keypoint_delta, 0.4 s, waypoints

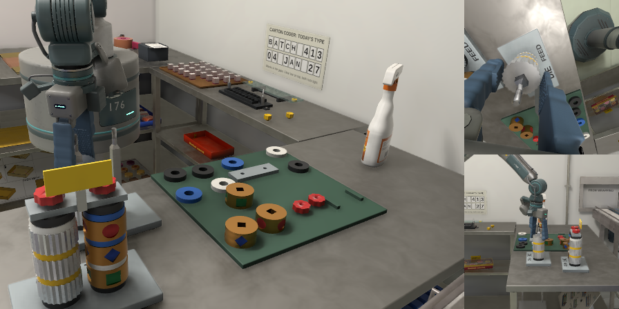R -248 337 708, 1 100 10, 9 -10 99, 64. Camera 477, 3 41 91, 100 -7 0

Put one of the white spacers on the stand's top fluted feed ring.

R509414509500499499500499499
